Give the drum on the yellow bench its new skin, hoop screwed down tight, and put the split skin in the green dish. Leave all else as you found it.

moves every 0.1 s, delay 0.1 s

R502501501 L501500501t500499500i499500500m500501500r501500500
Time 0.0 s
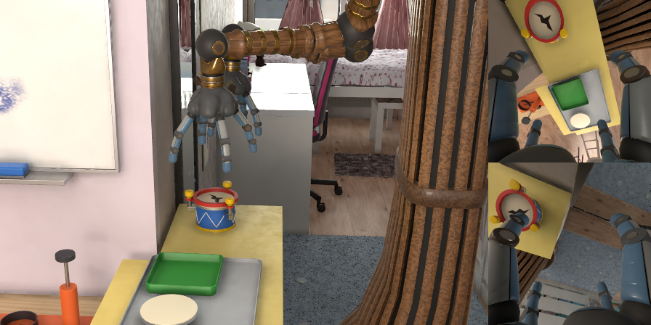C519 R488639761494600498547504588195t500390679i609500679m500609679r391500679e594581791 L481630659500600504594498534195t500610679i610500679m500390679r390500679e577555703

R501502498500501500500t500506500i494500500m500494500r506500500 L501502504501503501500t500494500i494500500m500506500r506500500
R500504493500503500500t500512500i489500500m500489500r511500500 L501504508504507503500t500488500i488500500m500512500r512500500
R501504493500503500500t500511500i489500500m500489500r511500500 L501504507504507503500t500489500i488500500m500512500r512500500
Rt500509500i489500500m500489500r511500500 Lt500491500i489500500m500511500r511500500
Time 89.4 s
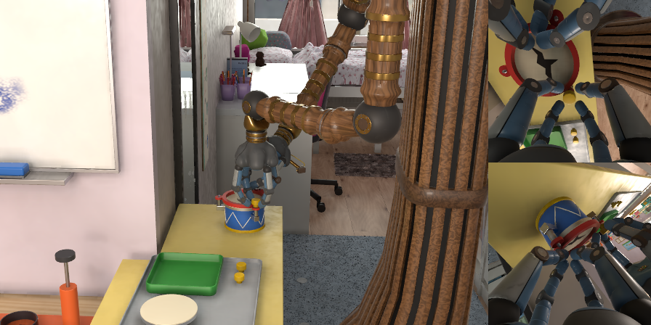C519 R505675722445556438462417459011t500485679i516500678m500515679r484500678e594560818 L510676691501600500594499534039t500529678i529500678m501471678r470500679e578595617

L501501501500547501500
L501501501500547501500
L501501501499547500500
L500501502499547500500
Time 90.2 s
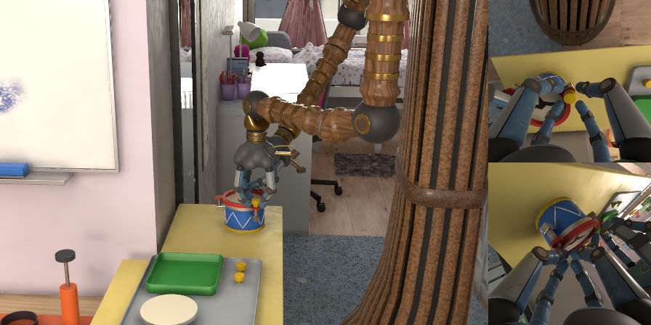C519 R505675722445556438462417459011t500485679i516500678m500515679r484500678e594560818 L509676691500600500546500411040t500530679i530500678m501471678r470500679e577595617

L501501501500547500500
L501501501499547500500
L501501501499547500500
L501501501500547500500
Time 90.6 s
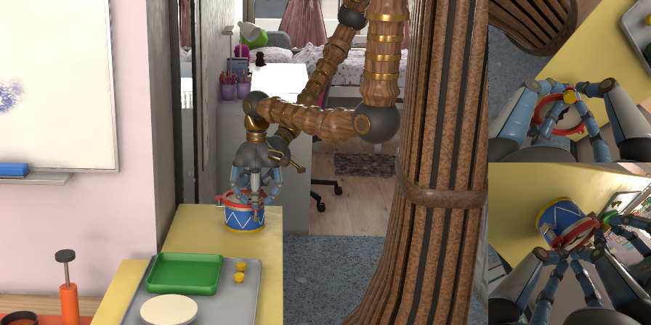C519 R505675722445556438462417459011t500485679i516500678m500515679r484500678e594560818 L509676691500600500475500403040t500530679i530500678m501471678r470500679e577595617

L501501501500547500500e503500487
L501501501500547501500
L501501502500547500500
Rt500494502 L501501501500547500500
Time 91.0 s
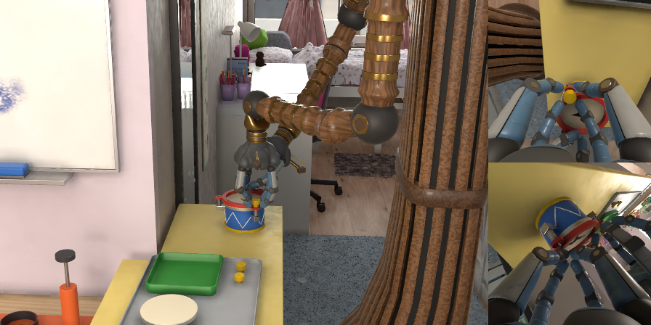C519 R505675722445556438462417459011t500485679i516500678m500515679r484500678e594560818 L509676691500600500417500444040t500530679i530500678m501471678r470500679e576595616

L501501501500547500500
L501501501500547500500
L501501501500547500500t500494500i496500501m499504501r505500500
L501501501500547500500i491500501m499509501r511500500
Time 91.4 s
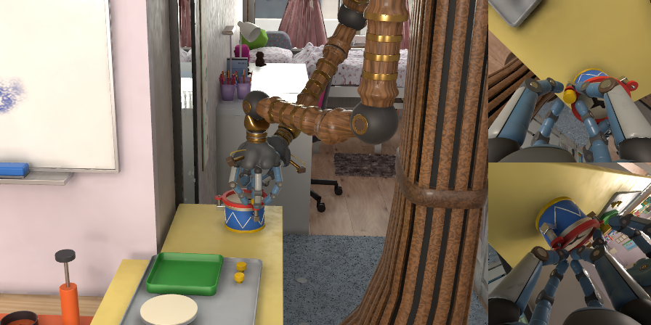C519 R505675722445556438462417459012t500484679i516500678m500515679r484500678e594560818 L509676691500600500401500513040t500530679i530500678m501471678r470500679e576595615

L501501501500542500500t500494500i490500500m500510500r506500500
L501501501500525500500t500494499i494500499m500506499r506500499
Lt500496499i496500498m500504498r504500498
Lt500491495i488500493m500512493r513500493
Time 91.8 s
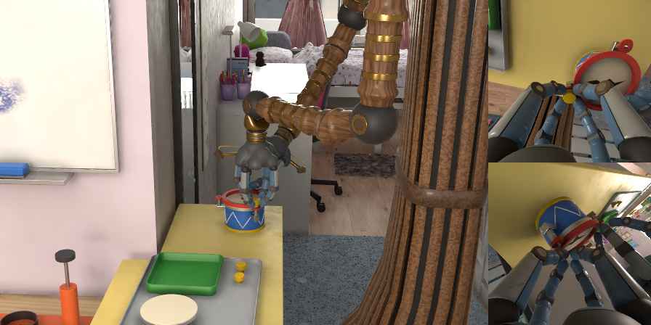C519 R505675722445556438462417459012t500484679i516500678m500515679r484500678e594560818 L510676691500600500419500558024t500522679i522500679m500479679r478500679e576595615

Lt500488493i481500489m501518490r519500490
L501500501500495500500
L501500501500478500500r516500491
L501500501500461501500
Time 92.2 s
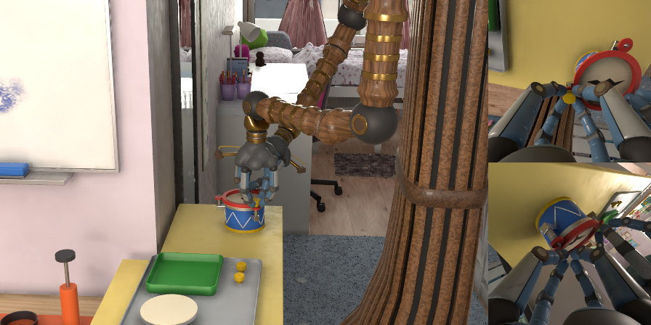C519 R505675722445556438462417459011t500484678i516500678m500515679r484500678e594560818 L510676691500600500415500552021t500521678i521500678m500480678r481500678e576595615

L501500501500454501500t500487493i480500489m500518490r518500490
Rt500495503 L501500501500452500500t500485492i478499487m500521488r521500488
L501500501500452500500t500484491i475499485m500523486r523500486
L501500501500453500500
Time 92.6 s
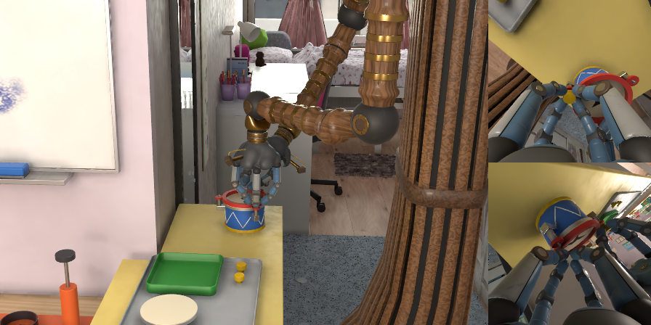C519 R505675722445556438462417459011t500484679i516500678m500515679r484500678e594560818 L510676691500600500401500485020t500520678i520500678m500481678r481500678e576595615

L501500501500453500500r523501486
L500500501500452500500
L501500501500452500500
L501500501500453500500
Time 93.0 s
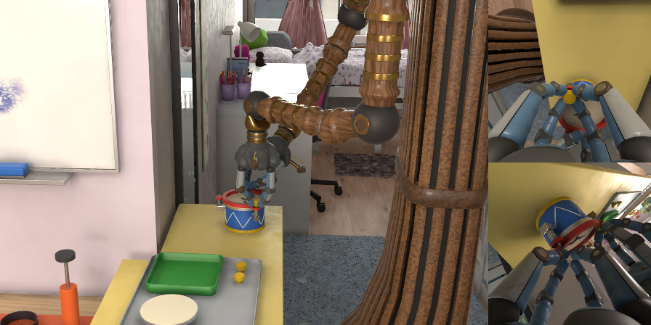C519 R505675722445556438462417459011t500485679i516500678m500515679r484500678e594560818 L509676691499600500436500423020t500520678i520500678m500481678r481500678e577595616

L501500501500453499500
L500500501500452499500
L501500501500452500500
L501500501500453500500
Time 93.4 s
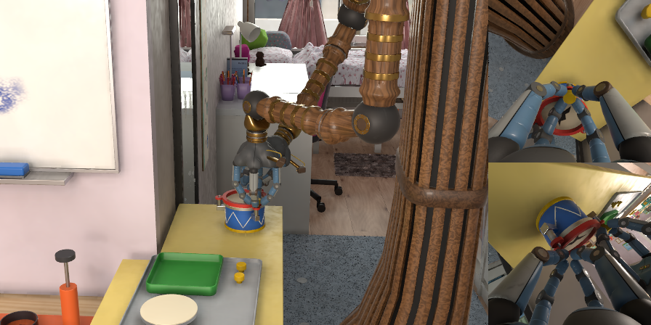C519 R505675722445556438462417459011t500485679i516500678m500515679r484500678e594560818 L509676691500600500504500400020t500520678i520500678m500481678r481500678e577595617

L501500501500453500500e504500491
L500500501500453500500
Rt500494502 L501500501500453500500
L501500501500452500500
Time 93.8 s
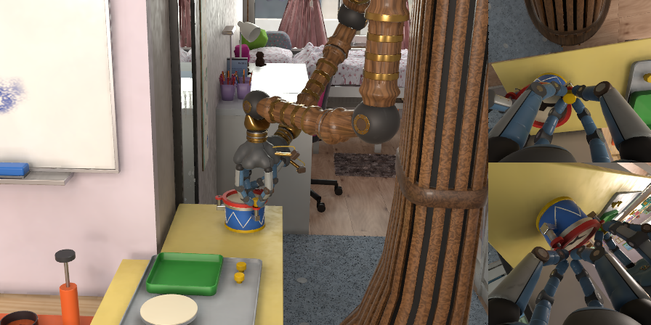C519 R505675722445556438462417459011t500485679i516500678m500515679r484500678e594560818 L509676691500600500569500427020t500520678i520500678m500481678r481500678e577595617

L501500501500452500500
L501500501500453500500
L501500501500453500500
L501500501500453500500
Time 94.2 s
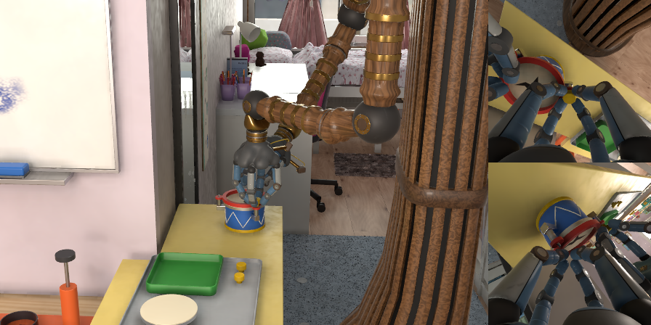C519 R505675722445556438462417459012t500484678i516500678m500515679r484500678e594560818 L509676691500600500600500492020t500520678i520500678m501481678r481500678e577595617

L501500501500452500500
L501501501500452500500i476498486m499523486r523502486
L501501501500453500500
Rt500495503 L501500502500453500500
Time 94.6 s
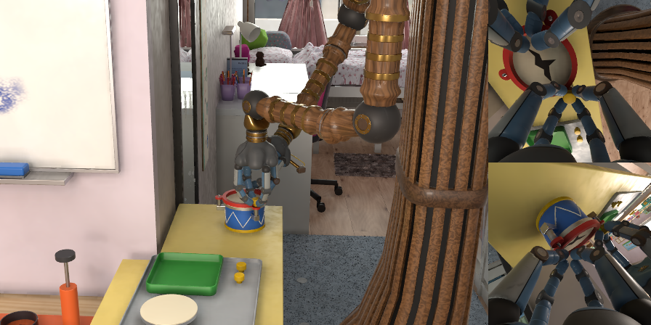C519 R505675722445556438462417459012t500484678i516500678m500515679r484500678e594560818 L509676691501600500580500560020t500520678i520500678m500481678r481500678e578595618

L501500502500452500500
L501501501500452501500
L501501501500453501500
L501501501500459500500
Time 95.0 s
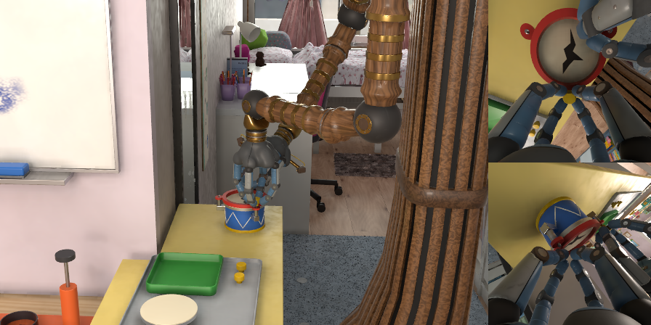C519 R505675722445556438462417459011t500485679i516500678m500515679r484500678e594560818 L509676691500600500519500598020t500520678i520499678m500481678r481500678e579595618

L501500501500477500500
L501499501500493500500
L501497501t501485491i477499487m500522487
L501494502t501489494i484499491m500516491r516501491
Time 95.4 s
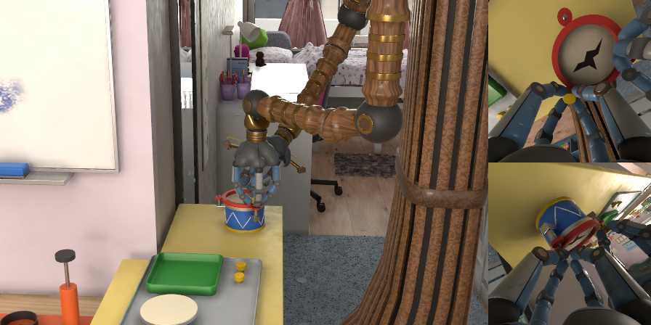C519 R505675722445556438462417459011t500485679i516500678m500515679r484500678e594560818 L510675691500600500489500599020t500520678i520499678m500481678r481500678e579595618

L501493502t501489494
L501494501t501489494
Lt501489494
hold
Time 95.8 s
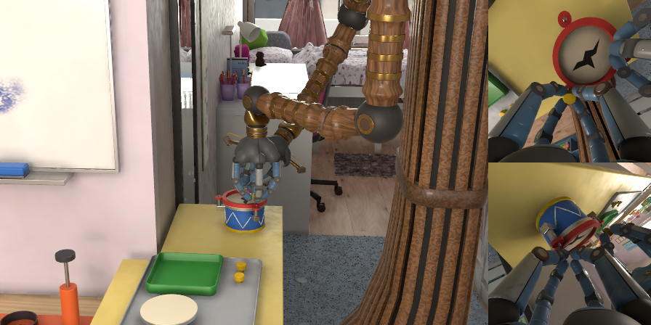C519 R505675722445556438462417459011t500485679i516500678m500515679r484500678e594560818 L510672691500600500490500599020t500520678i521500678m500480678r481500678e579595618

hold
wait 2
R502496502500500499500 L501491500
R503490503500502497500t500491502i503500500m500503500r497500500 L500482495500501500500
R503487504501505492500t500489500i508500500m500509500r491500500 L498479482500505500500e513499483
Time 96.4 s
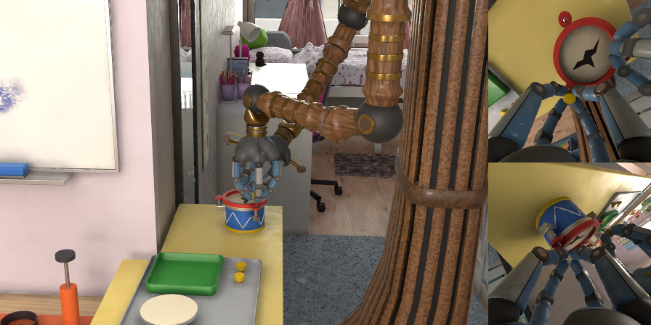C519 R505673722445557439461418459015t500480681i516500678m500516679r484500678e596559820 L509669690500600500490500600020t500520678i521500678m500480678r481500678e580595617

R503487503501507487500t500490498i514500500m500514500r486500500 L497481469500509500500t501487492i481499489m501518489r519501489
R503487502501509484500t500488498i517500500m500518500r483500500 L495489458500512500500t501485492i478499488m501521488r521501488
R503488501501510483500t500487499i519500501m500519501r481500501 L493498452499514500500t501484490i476499485m501523486r523501485
R502488501502511483500t500484500i519500501m500519501r481500501 L494502450499515500500t501484490
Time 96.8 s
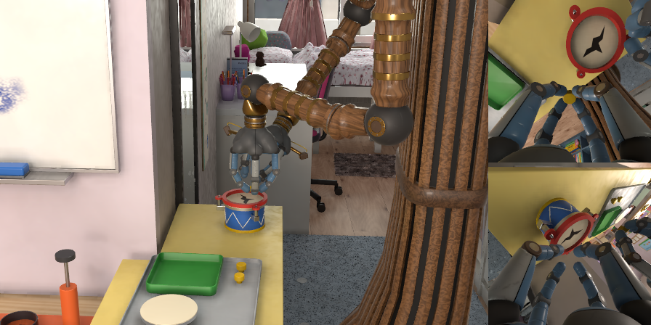C519 R506667724451569446440429464044t500467679i530500678m500530678r470500678e602556821 L507662675500600501505499600020t500520678i520500678m500480678r481500678e587594609

R501488500503511483500t500483500i519500501m500519501r481500501 L494503450499515500500t501484491i476499486r523501486
R500488499503512484500t500482500i519500500m500519500r481500500 L494503451499515500500t501484491m500523486
R499489497503513485500t500482500i519500500m500519500r481500500 L494503452499515500500e517495479
R498490495504513485500t500483500i519500500m500519500r481500500 L494503451499515500500
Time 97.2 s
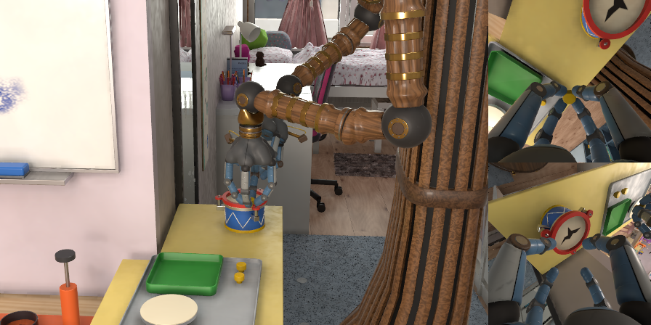C519 R507662723461581457419448474088t500445679i553500679m500553679r447500679e611563813 L504663653500600501528499596020t500520678i520500678m500481678r481500677e594593602

R497492493504514485500t500483500i519500500m500519500r481500500 L493502451499515500500
R496494491505514486500t500483500i519500500m500519500r481500500 L493502451499515500500
R495495489506514487500t500482500i519500500m500519500r481500500 L494503452500515500500
R494497489506515487500t500486499i515500499m500515499r485500499 L494503452500515501500e509495485
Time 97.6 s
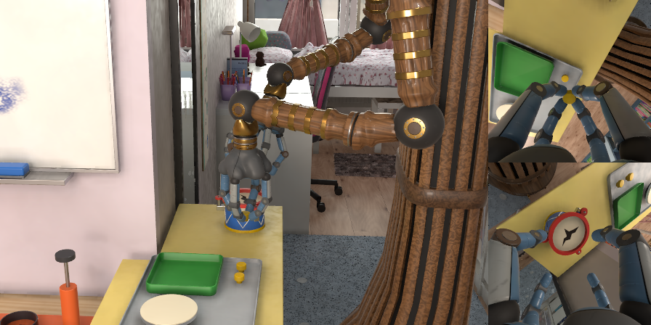C519 R506658720472591469406468490133t500424679i576500679m500576680r424500679e610573800 L501664631501600501550499587020t500520678i520500678m500481678r481500677e598591597

R494499488506515487500 L494504452499515501500e506495485
R494501487507515488500i504500500 L494510454499515500500e503497489
R494502487508515488500t500499500 L495520458499515500500
R494502487509516489500 L497533471499513500500t501484491
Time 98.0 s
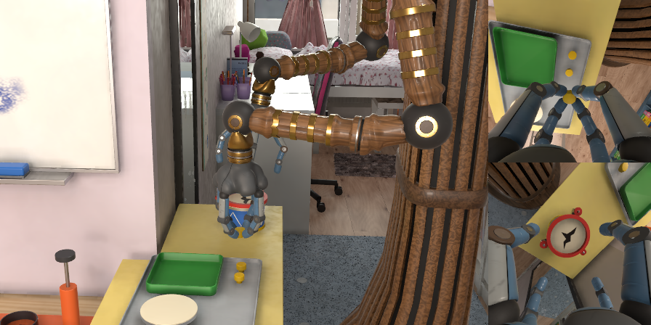C519 R504657715485597482401486510155t500413678i588500679m500588679r412500679e603584784 L497667610501600501568499573020t500520678i520500678m500481678r481500677e599590592

R494502487509516490500 L499543484499510501500t501484491
R494503488509515491500 L500547495500505501500t501484491
R494503490508513492500 L501546500t501484490
R497502493505508495500 L501538503499500501500t501484490e491502503
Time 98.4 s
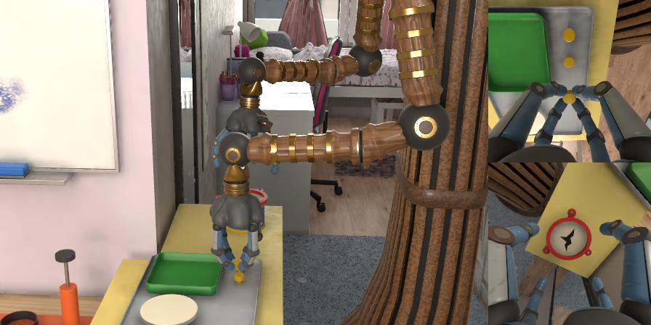C519 R501657710497600496405499532156t500412679i588500679m500588679r412500678e595591765 L496686603501600501577499564020t500520678i520500678m500481678r481500677e596591594

R500502497 L502527503t501484491
L502518502t501484491
L502512502t501488493i482499490m500518490r517501490
R501501501501500500500 L501507502t500496498i494500497m500506497r506500497
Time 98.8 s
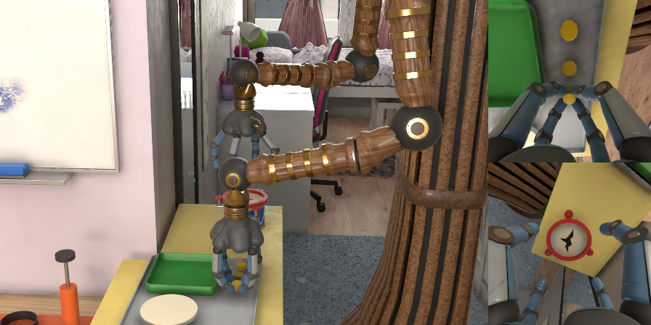C519 R501658709500600500407500536156t500412679i588500679m500588679r412500678e593592763 L497697603501600500577500564020t500520678i520500678m500481678r481500677e594591594

Lt500501500i501500500m500499500r499500500
Lt500501500r499500500
Lt500501500i502500500m500498500r499500500
Lt500502500i502500500m500498500r498500500
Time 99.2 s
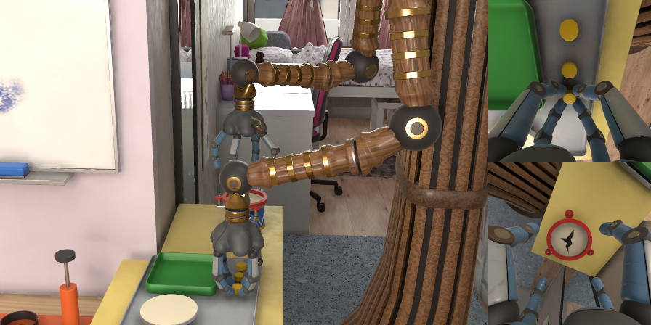C519 R501657709501600501407500536156t500412679i588500679m500588679r412500678e593592762 L496698603500600500577500564024t500522678i522500678m500479678r479500678e594591594

Lt500506500i506500500m500493500r494500500
R501501501 Lt500509500i508500500m500492500r490500500
Lt500506501m500493501r492500501
hold
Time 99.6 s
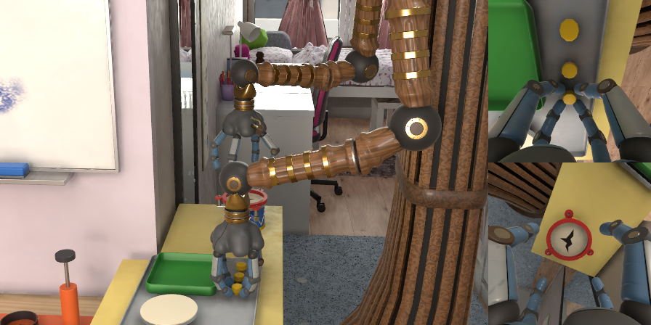C519 R501658709501600501407500536156t500412679i588500679m500588679r412500678e593592762 L496698603500600500577500564037t500529678i528500678m500472678r472500678e594591594

hold
hold
Lm500499500
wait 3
R501511501e493502492 L501492501
R501523501499499501500 L501484501
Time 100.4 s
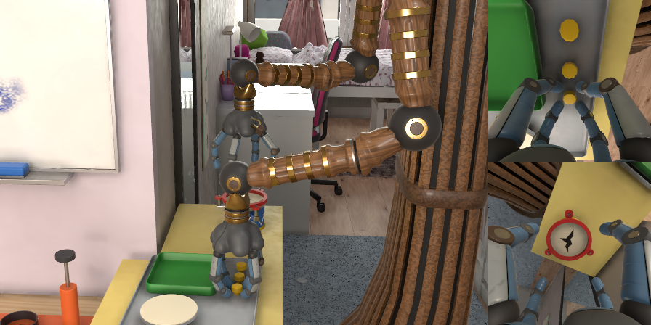C519 R501658709500600500407500536156t500412679i588500679m500588679r412500678e593592763 L496698603500600500577500564042t500531679i531500678m500469679r470500679e594591594

R502534501 L502476501
R501540501 L502471501t500503499i502500500m500497500r497500500
R501536501 L501463501500502500500t500508499i508500500m500492500r492500500
R501527501t500504500i498500499m500497500r504500500 L501456503500503499500t500514500i513500500m500487500r486500500e505497492
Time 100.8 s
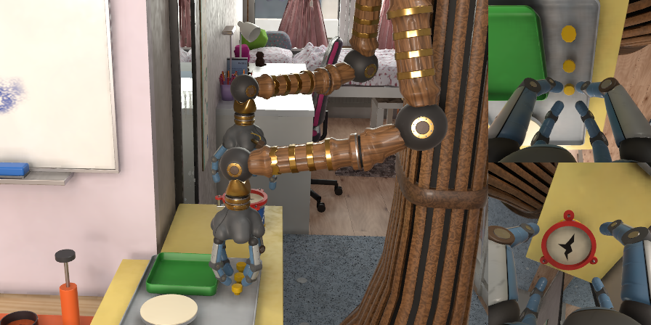C519 R501673709500600500406500535156t500412679i588500679m500588679r412500678e593592762 L497686604500600500577500564044t500532679i532500678m500468679r468500679e598590592

R501519501t500510500i492500499m500491500r510500500 L504455510500505499500t500517500i517500500m500483500r483500500
R501514501t500512500i488500500m500487500r513500500 L507459520500507499500t500517500i518500500m500482500r481500500
R502508502i488500500m500488500r511500500 L510467532500507499500t500517500i519500500m500481500r481500500
R501503501t500501500i494500500m500494500 L513476540499507500500t500517500i519500500m500481500r481500500
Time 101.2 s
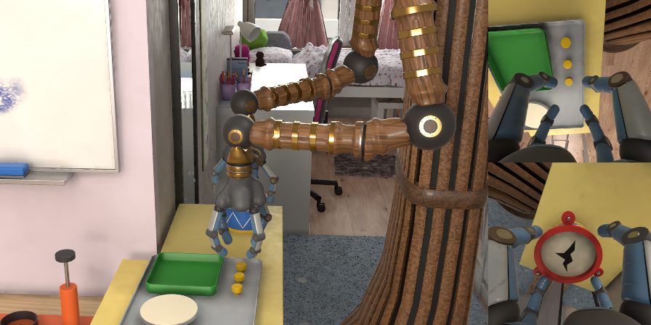C519 R501681709500600500406500535137t500422679i579500679m500579679r422500678e592592761 L498667609500600500582500557083t500552679i551500678m500449679r449500679e600589589

Rt500493500i499500500m500499500r502500500 L514483544499508500500t500518500i519500500m500481500r482500500
Rt500501501i490500500m500490500r512500500 L514487545500508499500t500518500i519500500m500481500r482500500e497500496
Rt500511500i478501498m500479498r523500498 L514489544500507499500t500518500i519500500m500481500r481500500
Rt500518499i470501496m500472496r530500496 L513491540500506499500t500514500i515500500m500485500r485500500
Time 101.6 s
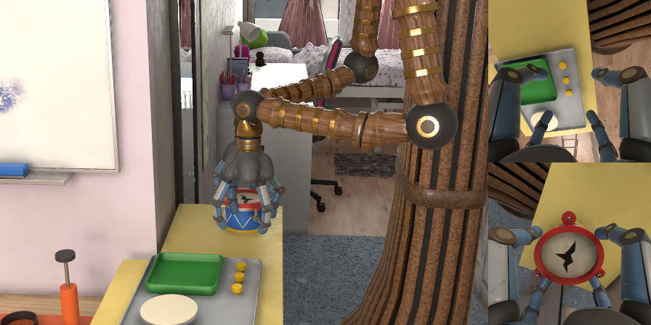C519 R501681709500600500406500535133t500421679i575499679m500573679r425499678e592592761 L504659628500600499588501547129t500575679i574500679m500426679r427500679e599589588

L510493530501505499500
Rr529502496 L507496520
L505498511500502500500r498500500
Rt500513499i473501496r528502496 L502500504500501500500
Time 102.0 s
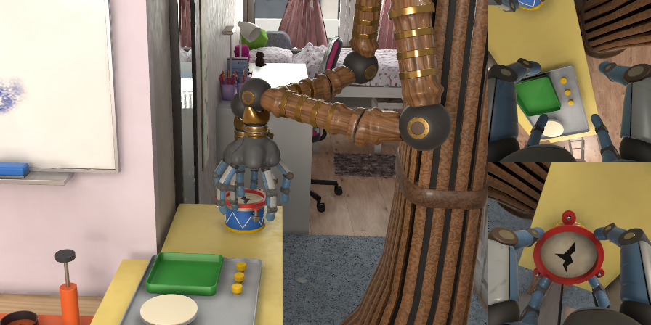C519 R501681709500600500406500535129t500423679i574499679m500571679r426499679e592592761 L508657639500600500591500542151t500585679i585500679m500415679r415500679e597590590

Rt500512500i474501497m500476497 L501501502
Rm500477497r527502497
hold
hold
R501496501t500514499i472501496m501475496r529502496 L501500502
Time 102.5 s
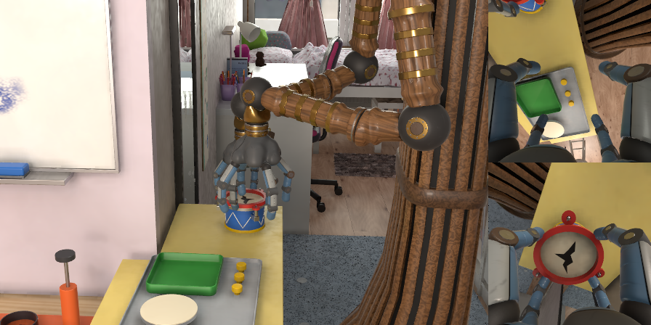C519 R501681709500600500406500535129t500423679i574499679m500571679r426499679e592592761 L508657640500600500591500541151t500586679i585500679m500415679r415500679e597590590

R501491501 L501500504
R501487501e495501495 L501501506
R501483502 L501501507500501500500
R501473505500500501500 L500501508
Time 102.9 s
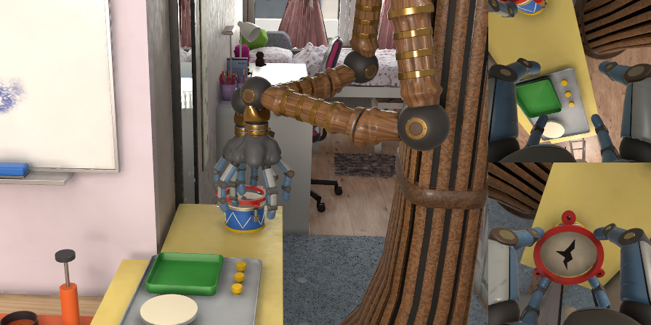C519 R501676709500600500406500535129t500423679i574499679m500571679r426499679e593592763 L508656641500600500591500541151t500586679i585500679m500415679r414500679e596590591

R500464509500500503500 L500501509500501500500
R498464521502500509500 L500501512500501500500
R496469534503500514500t500513499i473501497m500476497r528502496e511490531 L500502516500502500500
R495479545504500517500e515485539 L499502520500502500500
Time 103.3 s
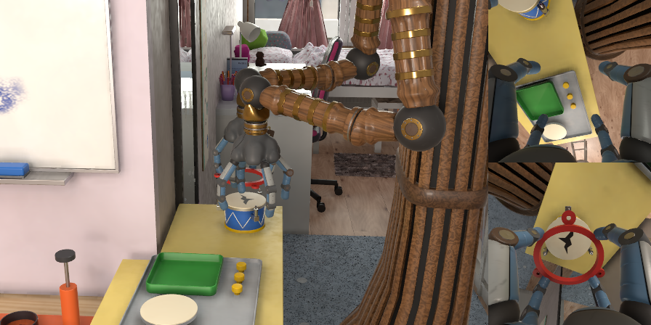C519 R499661715490599502407490535129t500423679i574499679m500571679r426499679e598588775 L508657645500600500592500539151t500586679i585500679m500415679r414500679e594591593

R494489549504500517500e518483537 L498502523500502500500
R493493551503500517500e520482533 L498502525500503500500
R493494551503500518500e522482530 L498502527500503500500
R493494551504500518500e524481525 L498502528500503500500
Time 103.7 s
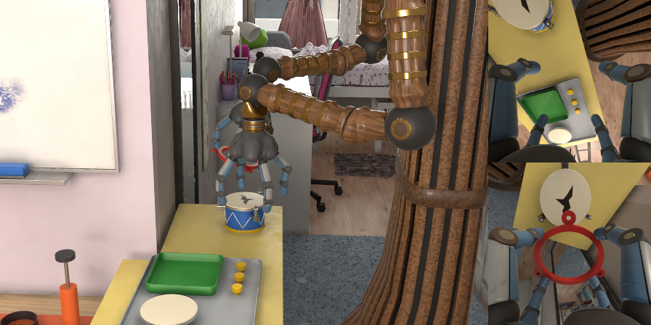C519 R495655736465593507413465534129t500423679i574499679m500572679r426499679e610578794 L506657655500600500593500536151t500586679i585500679m500415679r414500679e589593598

R494494550504499518500e524482520 L498502531500503500500
R494494550503499518500e526483514 L497503538500504500500
R494494551503500518500e527486507 L496503545500505500500
R494494549503500517500e526490500 L496503549500506500500
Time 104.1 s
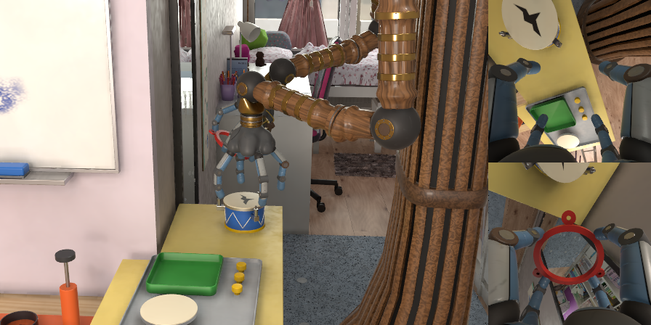C519 R491651758442580512425441531129t500423679i574499679m500571679r426499679e623568803 L505658670500600500595500530151t500586679i585500679m500415679r414500679e581594608

R494496545503500515500t500512499i474502497m500477497r527502496e523495494 L495503549500506500500
R496497534503500512500e518501490 L495503548501505500500
R498499523502500509500e512504489 L496503547501505500500
R499500511501500505500e506506490 L496503545501505501500
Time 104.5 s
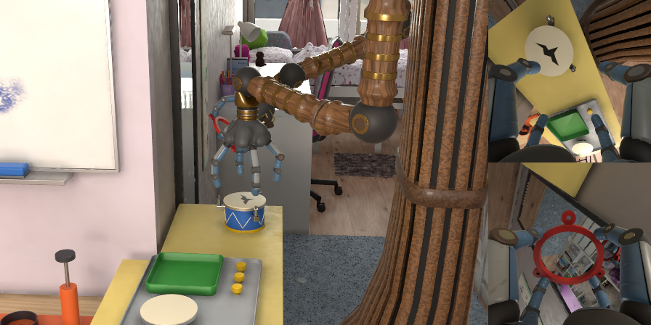C519 R488648775427567515438427529129t500423679i574499679m500572679r426499679e631565803 L503659691501600499597499522151t500586679i585500679m500415679r414500679e572595622

R500501505 L497502541501505501500
L498502531
L498502521500502500500
Rr526503497 L500501511
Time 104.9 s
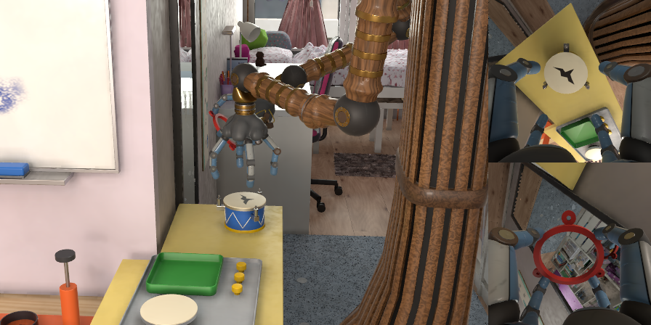C519 R488648777426565516440425528129t500423679i574499679m500572679r426499679e632565802 L501660707500600499599500517151t500586679i585500679m500415679r414500679e567594632

Ri475502497m500478497 L501501504
hold
Rt500511500 L501501501
hold
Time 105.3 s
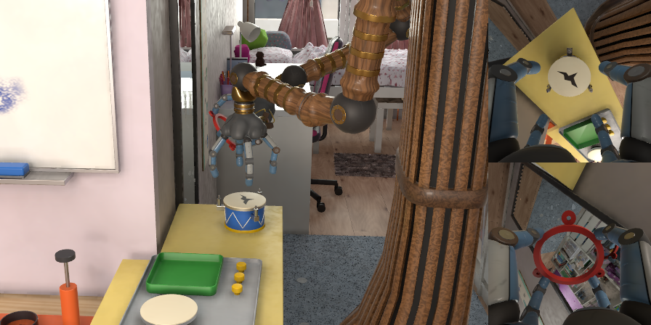C519 R488648777426565516440425528129t500423679i575499679m500572679r426499679e632565802 L501660708500600499599500516151t500586679i585500679m500415679r414500679e566594632

hold
L501511502
Rt500513499i473502497m500476497r528503496 L500522502
L500533502501500501500
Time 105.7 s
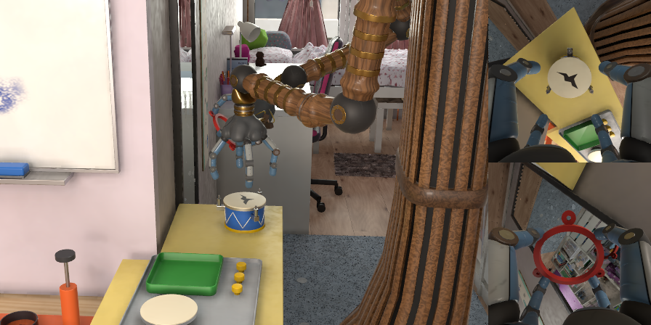C519 R488648777426565516440425528129t500423679i574499679m500572679r426499679e632565802 L501665709501600499599500516151t500586679i585500679m500415679r414500679e566594632

L500540503
L500537502
L500528502t500496500i497500500m500502500r502500500
L501520501t500490500i491500500m500508500r508500500
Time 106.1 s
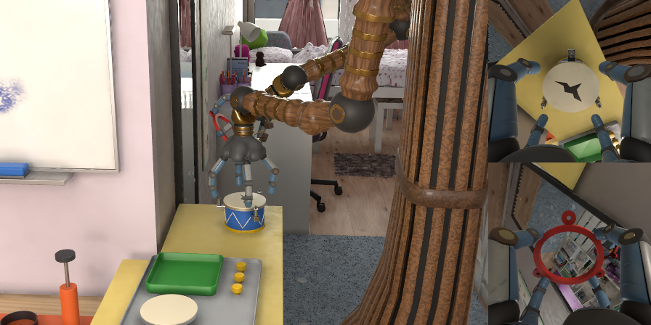C519 R488648777426565516440425528129t500423679i574499679m500572679r426499679e632565802 L500679709500600500599500516151t500585679i585500679m500415679r415500679e565593634

Rt500512500i474503497m499477497r527502497 L501514501t500488500i487500500m500512500r512500500
L501508501t500491500i487500500m500512500r512500500
Lt500495500i495500500m500505500r505500500
Lt500508500i496500500m500505500r501500500
